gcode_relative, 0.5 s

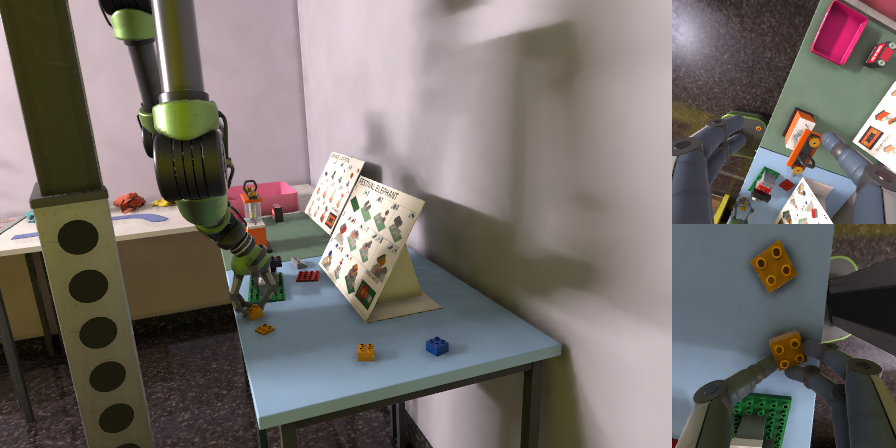R 214 -30 23, -2 0 -100, -99 14 2, 14, tips 0 -14 142, 12 27 147, -12 7 142. L 324 613 363, 0 0 -100, 100 8 0, 84, tips 0 51 146, 12 -50 147, -12 -50 147. Base. Camera -111 -1032 492, 47 84 -26, 86 -50 -6

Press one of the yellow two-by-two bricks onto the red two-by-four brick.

T1 G91 G1 X0.1 Y0.1 Z10.8 A0.0 B0.0 C0.0 S0.0
T1 M100 (thumb) 0.0 -1.1 1.2
T1 M100 (index) 0.0 -4.5 -1.8
T1 M100 (middle) 0.0 3.6 2.4
T2 G91 G1 X0.0 Y0.0 Z0.0 A0.0 B0.0 C0.0 S84.4
